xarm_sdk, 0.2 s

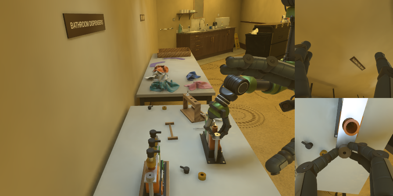R 426 -37 149, 0 0 -100, -96 -28 0, 17, tips 0 -18 142, 12 16 145, -12 17 145. L 512 496 521, 96 28 -8, -25 64 -73, 126, tips 0 75 145, 12 -74 147, -12 -74 147. Base. Camera 626 766 653, 11 -92 -37, -99 -10 -7
right.set_servo_cartesian([426.3, -37.2, 148.6, 180.0, 0.3, -73.6])
right.set_gripper_position(117)
right.move_thumb(0.0, -18.2, 142.5)
right.move_index(11.5, 15.7, 144.9)
right.move_middle(-11.5, 16.9, 145.4)
left.set_servo_cartesian([511.7, 495.5, 521.1, -96.5, 43.1, -78.0])
left.set_gripper_position(850)
left.move_thumb(0.0, 75.2, 145.4)
left.move_index(11.5, -74.1, 146.5)
left.move_middle(-11.5, -74.1, 146.5)
base.move(0.0, 0.0, 0.0)

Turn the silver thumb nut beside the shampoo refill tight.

right.set_servo_cartesian([426.5, -37.7, 149.0, 179.8, -0.3, -98.2])
right.set_gripper_position(10)
right.move_thumb(0.0, 12.1, 125.0)
right.move_index(11.5, -10.2, 132.3)
right.move_middle(-11.5, -10.4, 131.9)
left.set_servo_cartesian([511.5, 495.4, 521.1, -96.7, 43.2, -78.1])
base.move(0.0, 0.1, 0.0)
